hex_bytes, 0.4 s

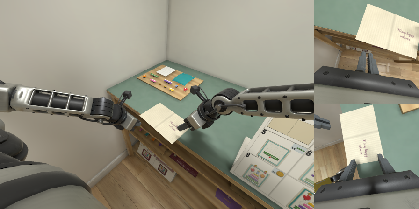R 117 415 345, -34 87 36, 72 0 69, 62. L -89 451 378, 38 82 43, 75 0 -66, 7. Base. Head 30 42. Camera 1326, 0 67 74, 100 0 0

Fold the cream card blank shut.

7F984C8B57EC81881E705800800800800800800EC2800800800800800
